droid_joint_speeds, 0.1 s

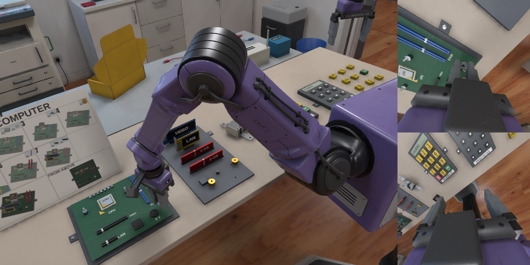R joints 155 49 52 107 91 118 -151, 420 -229 319, 0 0 -100, -39 -92 0, 94. L joints 163 32 -35 115 -15 -41 -76, 352 505 47, 0 -1 -100, -90 -44 1, 19. Torso joints 707. Base. Camera -204 612 718, 72 -32 -62, -46 -88 -8

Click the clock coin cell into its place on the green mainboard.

[0.00, 0.01, 0.00, 0.01, 0.00, -0.01, 0.00, 0.00, -0.16, 0.05, -0.07, -0.13, 0.12, 0.11, -0.62, 0.83, 0.004, 0.000, 0.000, 0.00]
